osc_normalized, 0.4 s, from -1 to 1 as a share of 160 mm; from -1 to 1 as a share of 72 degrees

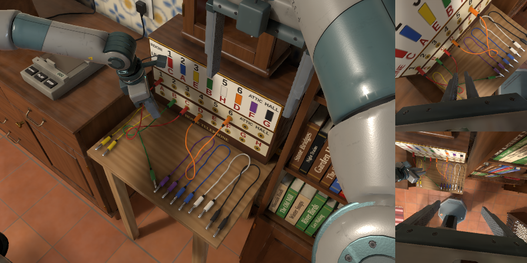R 529 -60 550, 0 0 -100, 6 -100 0, 128. L 626 280 153, 25 -10 -96, -58 -81 -6, 19. Base. Camera 183 -230 917, 48 38 -79, 64 -77 3

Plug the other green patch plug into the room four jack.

[0.000, 0.000, 0.000, 0.000, 0.000, 0.000, -1.00, -0.294, -0.214, -0.163, -0.055, 0.057, -0.518, 0.70, 0.000, 0.000, 0.000]
